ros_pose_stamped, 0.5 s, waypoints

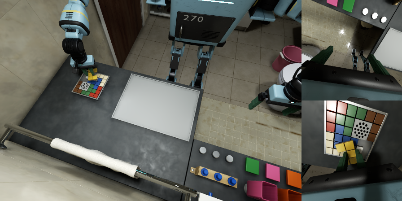R 369 -572 59, 1 0 -100, 35 -93 1, 24. L 508 271 252, 0 0 -100, 0 -100 0, 110. Base. Camera 824 -93 803, -43 -12 -90, -21 98 -2
right_pose: {position: {x: 0.3687, y: -0.5724, z: 0.0592}, orientation: {x: 0.984, y: 0.180, z: 0.003, w: 0.003}}
right_gripper: {position: 0.0236}
left_pose: {position: {x: 0.5078, y: 0.2714, z: 0.2525}, orientation: {x: 1.000, y: 0.000, z: 0.000, w: 0.000}}
left_gripper: {position: 0.1100}
base: {forward: 0.0000, left: 0.0000, turn_left: 0.000}

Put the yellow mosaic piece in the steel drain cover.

right_pose: {position: {x: 0.3668, y: -0.6245, z: 0.0460}, orientation: {x: 0.998, y: -0.056, z: 0.001, w: 0.001}}
right_gripper: {position: 0.0117}
left_pose: {position: {x: 0.5079, y: 0.2713, z: 0.2523}, orientation: {x: 1.000, y: 0.000, z: 0.000, w: 0.000}}
base: {forward: -0.0001, left: -0.0001, turn_left: 0.000}
